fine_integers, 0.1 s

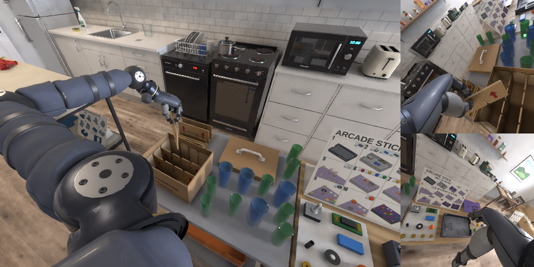R 451 -217 1270, 0 0 -100, 100 0 0, 96, tips 15 -12 123, 21 106 124, 4 106 125, -13 107 122, -28 104 102. L 333 584 1047, 0 0 -100, -97 25 0, 0, tips 15 -38 124, 24 -52 126, 7 -54 125, -10 -42 58, -22 -41 53. Base. Head 54 42. Camera 99 68 1475, 43 60 -67, 81 -58 0
45056,-21664,127030,-22208,-22214,5,9600,1494,-1204,12306,2111,10565,12424,394,10633,12532,-1255,10668,12163,-2815,10436,10223,33296,58428,104657,19254,-24801,43,25,1472,-3807,12399,2403,-5245,12579,661,-5420,12484,-1039,-4171,5775,-2188,-4082,5261,0,0,0,9477,7330

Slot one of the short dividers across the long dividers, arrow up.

45073,-21693,127018,-22207,-22215,2,9600,1492,-1200,12307,2112,10562,12425,393,10631,12533,-1256,10666,12164,-2815,10434,10224,31779,57687,104642,17132,-26308,41,42,1571,-4505,12184,2293,-4828,12432,634,-5161,12366,-1055,-4190,5761,-2139,-4084,5323,0,0,-2,9459,7330
